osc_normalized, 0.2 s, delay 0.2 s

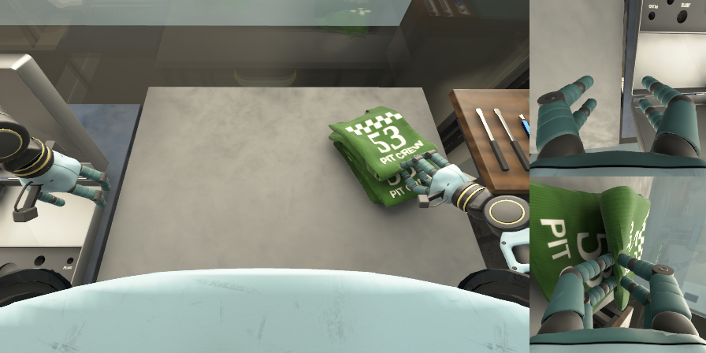R 414 -362 101, 78 34 -53, 48 21 85, 0, tips 19 -10 128, 19 6 127, -19 9 129, -19 -7 128. L 308 376 172, 0 8 -100, 0 100 8, 63, tips 19 40 131, 19 -40 131, -19 -40 131, -19 40 131. Base. Head 0 64. Camera 113 0 658, 43 0 -90, 0 -100 0

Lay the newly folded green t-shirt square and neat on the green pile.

[-0.025, -0.012, 0.016, 0.008, -0.028, 0.000, 1.00, 0.000, 0.000, 0.000, 0.000, 0.000, 0.000, 0.000, 0.000, 0.000, 0.000, 0.000, 0.000, 0.000, 0.000, 0.000, 0.000, 0.000, 0.000, -0.13, 0.000, 0.000, 0.000, 0.000, 0.000, 0.000, 0.000, 0.000, 0.000, 0.000, 0.000, 0.000, 0.000, 0.000, 0.000, 0.000, 0.000]
